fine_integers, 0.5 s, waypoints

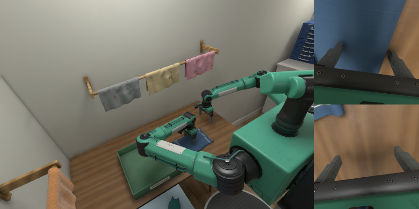R 591 -139 847, 1 0 -100, 100 -2 1, 110. L 523 74 800, 0 -1 -100, 100 -2 0, 96. Base. Camera -103 559 1730, 74 -32 -60, -48 -87 -13
59137,-13897,84706,22404,21996,101,11000,52297,7355,80001,22350,21907,-80,9553,0,0,0

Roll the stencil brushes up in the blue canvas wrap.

59142,-13875,84686,22405,21995,100,11000,52638,7395,79644,22403,21834,-2,8656,3,0,-2
